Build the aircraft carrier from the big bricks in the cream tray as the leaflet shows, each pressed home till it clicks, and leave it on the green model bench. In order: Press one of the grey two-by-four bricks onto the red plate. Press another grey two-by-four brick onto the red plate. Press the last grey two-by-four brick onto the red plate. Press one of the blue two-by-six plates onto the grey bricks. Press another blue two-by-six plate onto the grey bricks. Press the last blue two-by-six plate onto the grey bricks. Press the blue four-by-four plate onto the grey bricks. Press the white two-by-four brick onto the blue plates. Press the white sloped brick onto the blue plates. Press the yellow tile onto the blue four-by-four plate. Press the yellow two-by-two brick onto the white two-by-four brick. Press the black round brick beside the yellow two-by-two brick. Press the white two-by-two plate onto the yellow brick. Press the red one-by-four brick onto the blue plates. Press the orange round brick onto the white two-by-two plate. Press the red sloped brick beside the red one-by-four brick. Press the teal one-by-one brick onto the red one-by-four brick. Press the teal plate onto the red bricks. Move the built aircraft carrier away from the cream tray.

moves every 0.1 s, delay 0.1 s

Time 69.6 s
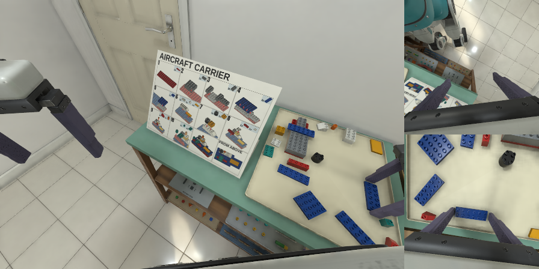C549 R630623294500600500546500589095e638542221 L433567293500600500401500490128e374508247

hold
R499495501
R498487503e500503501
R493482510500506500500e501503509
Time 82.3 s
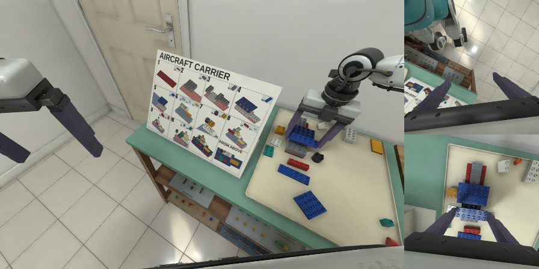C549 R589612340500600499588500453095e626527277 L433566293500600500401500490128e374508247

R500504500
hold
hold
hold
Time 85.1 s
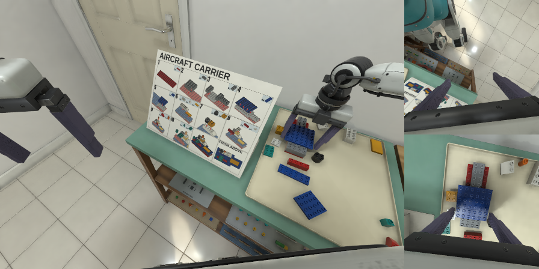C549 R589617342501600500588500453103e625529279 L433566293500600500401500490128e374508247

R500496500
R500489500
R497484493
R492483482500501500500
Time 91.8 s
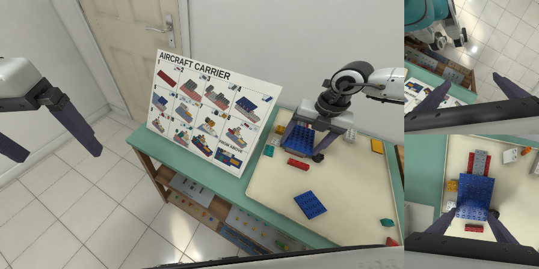C549 R585616335501600500588499453095e627528276 L433566293500600500401500490128e374508247

hold
R500501500500500501510
R500501500500500501508
hold
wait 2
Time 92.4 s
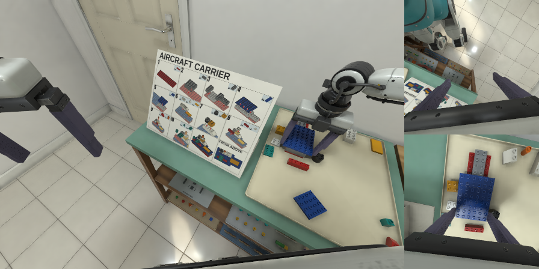C549 R585616335501600500589500453095e627528276 L433566293500600500401500490128e374508247

hold
R500496499
R500488499
R498483491500503500500
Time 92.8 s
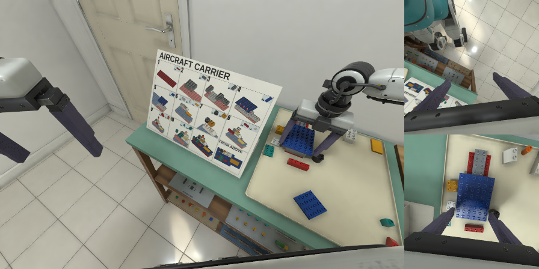C549 R585616335500600500588500453103e627528276 L433566293500600500401500490128e374508247

R497483476500509500500
R496488463500515500500
R495495456499520500500
R494500453499523500500
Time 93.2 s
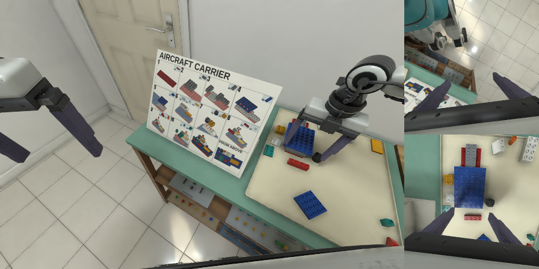C549 R585610328500600501584500445103e632528268 L433566293500600500401500490128e374508247

R493502453499524500500
R494503454499523500500
R494504455499522500500
R495505459499519500500
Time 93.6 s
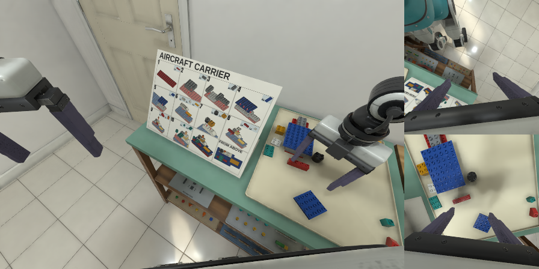C549 R582610305500600501556500417103e637533254 L433566293500600500401500490128e374508247

R496506467499514500500
R497508477499508500500
R498509486
R499508494
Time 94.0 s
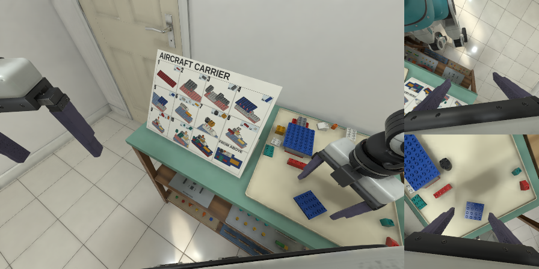C549 R580612290501600500537500407103e639536244 L433566293500600500401500490128e374508247

R500504498500500501500
R500501500
hold
hold
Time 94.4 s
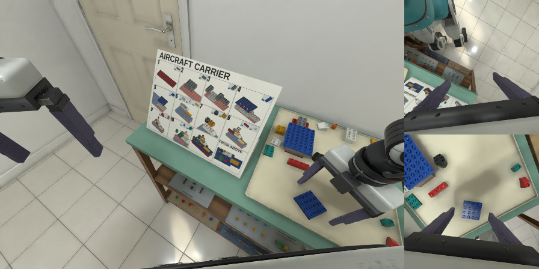C549 R580614288500600500536500407103e639537243 L433566293500600500401500490128e374508247

hold
R500512500
R500523500
R500520500
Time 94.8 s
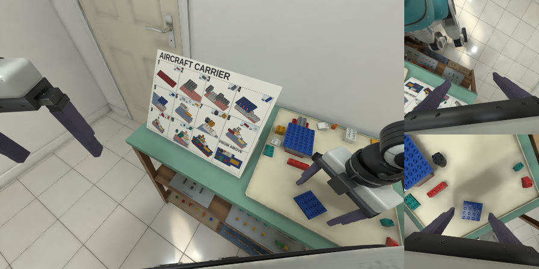C549 R580618288500600500537500407103e639537244 L433566293500600500401500490128e374508247

R500512500
hold
hold
R500500500
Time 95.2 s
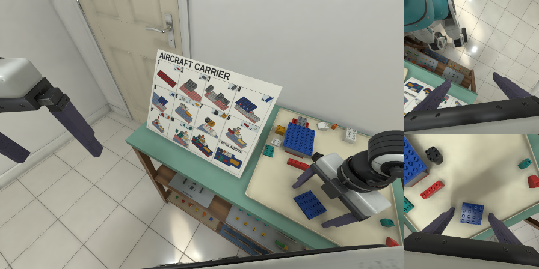C549 R580623288500600500537500407103e639537245 L433566293500600500401500490128e374508247

hold
hold
R500500500500500500460
R500500500500500500460
R500500500500500500460
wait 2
R500500500500500500466
hold
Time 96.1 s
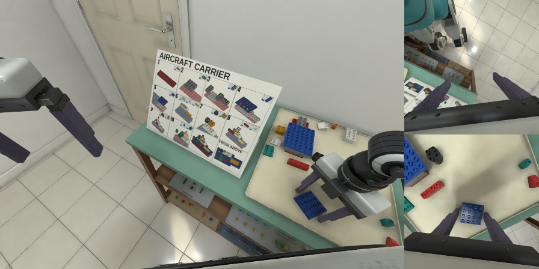C549 R580623288500600500537500407076e639537245 L433566293500600500401500490128e374508247

hold
hold
hold
hold
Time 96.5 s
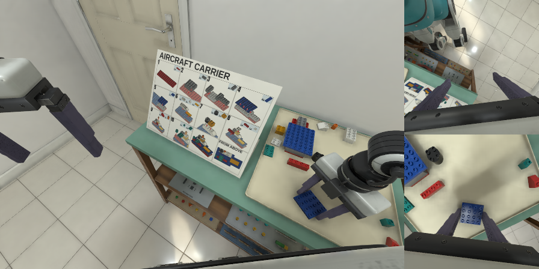C549 R580623288500600500537500407063e639537245 L433566293500600500401500490128e374508247

hold
R500495500
R500487500
R502479506500499500500
R505474518500497500500
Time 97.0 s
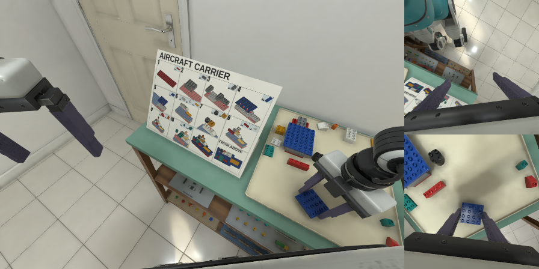C549 R580619289500600500537500407063e639537244 L433566293500600500401500490128e374508247

R509477532499494499500
R512485543499490499500
R514492548500487500500
R515496550501486500500
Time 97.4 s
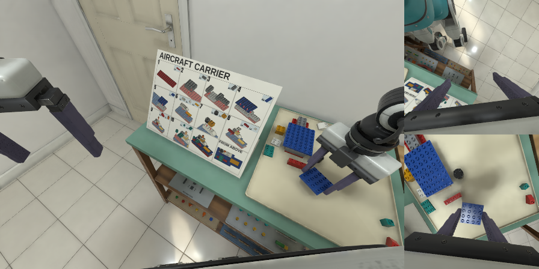C549 R584610304500600499548499412063e638534251 L433566293500600500401500490128e374508247

R515498550501485500500e490490529
R515499550501485500500e489489529
R516499551502486500500e487490529
R515500550501486500500e485492530
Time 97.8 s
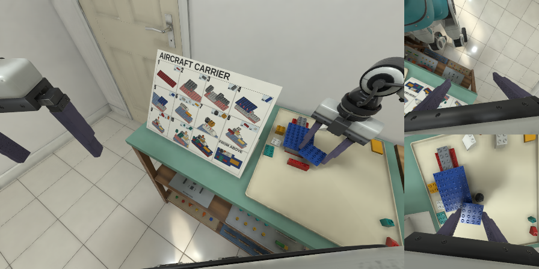C549 R591609326500600499566500425063e634530264 L433566293500600500401500490128e374507247

R515499550501485499500e483496531
R515499551501485499500e480498532
R515500549501486500500e478499531
R515502547502487500500
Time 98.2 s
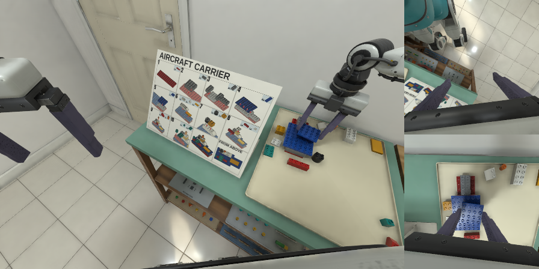C549 R597609348499600499581500442063e625528279 L433566293500600500401500490128e374507247

R513504542502490499500
R511507534501494499500
R507510523501497499500
R504512512
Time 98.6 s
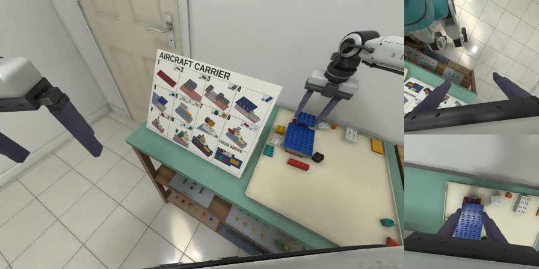C549 R602610365499600499588500453063e614529291 L433566293500600500401500490128e374507247

R502510504
hold
R500502500
hold
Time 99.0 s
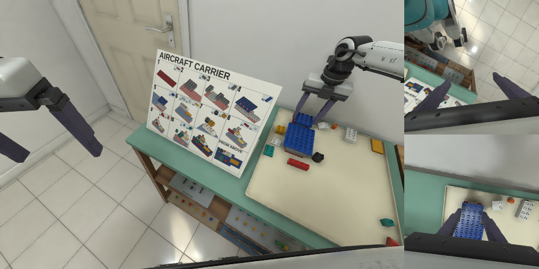C549 R602614367500600500588500453063e611532294 L433566293500600500401500490128e374507247

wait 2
R500501500
R500502499
R499503499
hold
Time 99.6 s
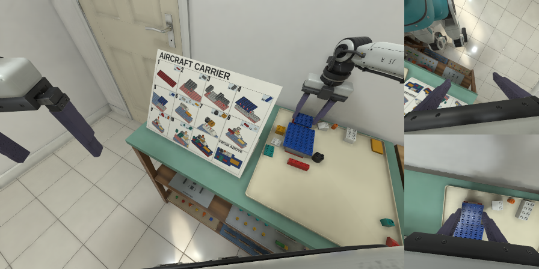C549 R602614367500600500588500453063e611532294 L433566293500600500401500490128e374508247

R500502499
R500503499
R500507500
R500513500
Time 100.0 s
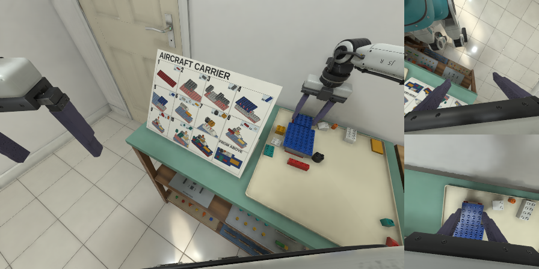C549 R602615367500600500588500453063e612532294 L433566293500600500401500490128e374508247

R500517500
R500521499
R500522499
R500521499
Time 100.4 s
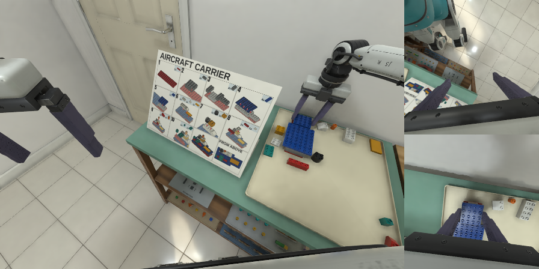C549 R602615368501600501588500453063e611533295 L433566294500600501401500490128e375508248

R500514499
R500507499
R500505499
hold
